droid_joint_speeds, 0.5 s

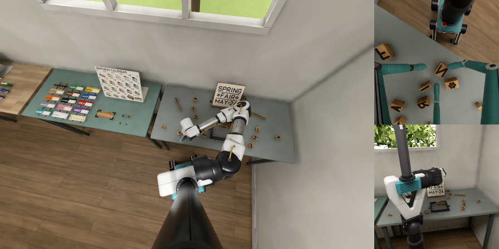R joints 74 43 -112 139 57 -79 35, 334 -91 39, 0 0 -100, 40 92 0, 58, tips 0 -35 179, 30 18 180, -30 18 180. Torso joints 465. Base. Camera 33 -21 1125, 35 -8 -93, -24 -97 0

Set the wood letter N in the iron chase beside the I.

[-0.07, -0.02, -0.03, -0.07, -0.08, 0.04, -0.01, 0.67, 0.000, 0.000, 0.000, 0.000, 0.000, 0.000, 0.000, 0.000, 0.000, 0.000, 0.000, 0.000, 0.000]
